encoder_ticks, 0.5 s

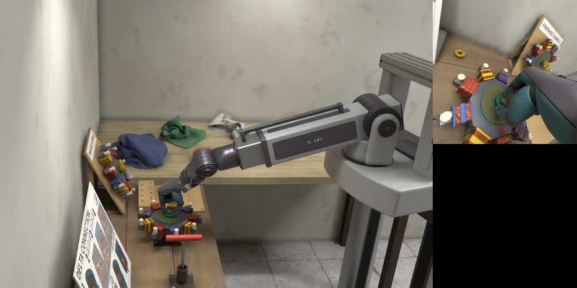R joints 16 73 55 -28 -45 49, 623 -216 91, 0 0 -100, 64 -77 0, 6, tips 15 27 122, 15 65 123, 7 33 70, -8 29 65, -17 31 57. Torso joints 715. Base. Camera 1131 1182 986, -39 -83 -40, -91 40 7
2231,2877,55,1724,1540,2608,6,15,27,122,15,65,123,7,33,70,-8,29,65,-17,31,57,715,0,0,2048

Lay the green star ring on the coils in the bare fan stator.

2231,2872,56,1722,1544,2612,0,16,33,120,16,59,122,7,33,70,-8,29,64,-16,31,58,715,0,0,2048
